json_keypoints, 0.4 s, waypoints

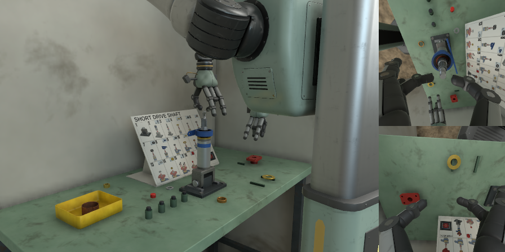R 472 -322 170, 1 0 -100, -41 91 0, 58, tips 0 -39 138, 23 103 129, 0 37 140, -23 102 129. L 448 -9 303, 0 -1 -100, 100 2 0, 31, tips 0 26 129, 23 -84 142, 0 -22 131, -23 -84 142. Base. Camera -437 635 423, 83 -54 -16, -55 -84 0
{"right": {"points": [471.0, -321.9, 289.5, 487.6, -357.4, 169.6, 455.7, -286.2, 169.5], "thumb": [0.0, -38.9, 138.0], "index": [23.0, 102.6, 129.1], "middle": [0.0, 36.9, 139.6], "ring": [-23.0, 102.2, 129.4]}, "left": {"points": [448.4, -7.9, 423.3, 474.0, -8.2, 303.3, 423.0, -9.4, 303.3], "thumb": [0.0, 26.5, 129.2], "index": [23.0, -84.0, 141.9], "middle": [0.0, -22.3, 130.9], "ring": [-23.0, -83.9, 141.9]}, "base": [0.0, 0.0, 0.000]}

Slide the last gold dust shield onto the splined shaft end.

{"right": {"points": [413.6, -310.3, 210.7, 433.3, -344.0, 90.7, 394.5, -276.2, 90.7], "thumb": [0.0, -38.6, 135.8], "index": [23.0, 103.7, 128.0], "middle": [0.0, 36.7, 137.6], "ring": [-23.0, 103.4, 128.4]}, "left": {"points": [455.7, 34.3, 444.0, 484.6, 31.8, 323.8, 425.2, 36.3, 324.2], "thumb": [0.0, 29.3, 129.3], "index": [23.0, -99.7, 131.2], "middle": [0.0, -27.7, 130.9], "ring": [-23.0, -100.0, 130.9]}}
